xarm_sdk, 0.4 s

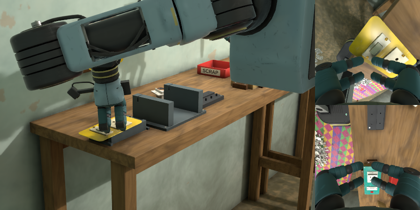R 394 -432 144, 0 0 -100, 100 0 0, 14, tips 19 -15 109, 19 15 109, -19 15 109, -19 -15 110. L 405 136 32, -5 -16 -99, 63 -77 9, 13, tips 19 15 109, 19 -14 109, -19 -14 109, -19 14 109. Base. Camera -313 898 434, 59 -75 -31, -79 -62 0
right.set_servo_cartesian([393.7, -432.1, 143.7, 180.0, 0.2, 90.1])
right.set_gripper_position(105)
right.move_thumb(18.6, -15.0, 109.3)
right.move_index(18.6, 14.9, 109.3)
right.move_middle(-18.6, 15.1, 109.2)
right.move_ring(-18.6, -15.4, 109.5)
left.set_servo_cartesian([404.9, 136.2, 32.3, 174.5, 7.8, 38.6])
left.set_gripper_position(98)
left.move_thumb(18.6, 14.6, 108.8)
left.move_index(18.6, -14.5, 109.1)
left.move_middle(-18.6, -14.4, 108.9)
left.move_ring(-18.6, 14.4, 108.9)
base.move(0.0, 0.0, 0.0)

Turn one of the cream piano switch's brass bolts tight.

right.set_servo_cartesian([393.7, -432.3, 143.6, 179.9, 0.2, 90.1])
right.set_gripper_position(102)
right.move_thumb(18.6, -15.0, 109.2)
right.move_index(18.6, 15.0, 109.2)
right.move_middle(-18.6, 15.6, 109.4)
right.move_ring(-18.6, -15.4, 109.6)
left.set_servo_cartesian([422.7, 129.2, 32.5, 174.9, 9.3, 98.9])
left.set_gripper_position(97)
left.move_index(18.6, -14.6, 109.0)
left.move_middle(-18.6, -13.6, 108.9)
left.move_ring(-18.6, 13.6, 108.9)
base.move(0.0, -0.1, 0.0)
